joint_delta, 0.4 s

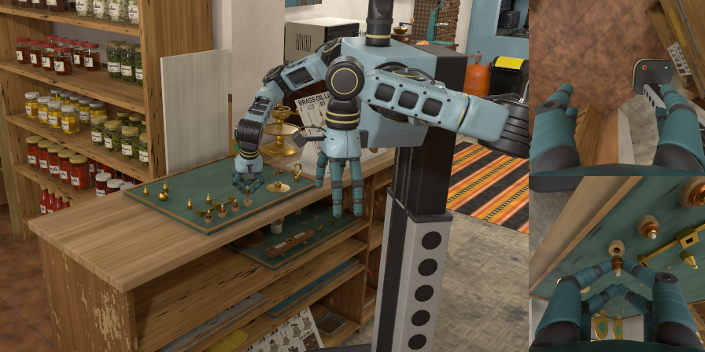R joints 50 55 -85 119 48 -97 70, 343 -259 67, -1 -35 -94, 100 -3 0, 11, tips 19 -13 129, 19 14 130, -19 5 127, -19 -4 127. L joints 93 116 -74 133 -78 105 -72, 263 429 335, 0 0 -100, 0 -100 0, 112, tips 19 66 131, 19 -66 131, -19 -66 131, -19 66 131. Torso joints 782. Base. Camera 552 1350 751, -15 -92 -37, -99 16 1

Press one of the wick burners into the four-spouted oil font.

R530514501529530478504489t499526485i499460471m500471477r500529477 L501499501499501502500500 T499 B500500500
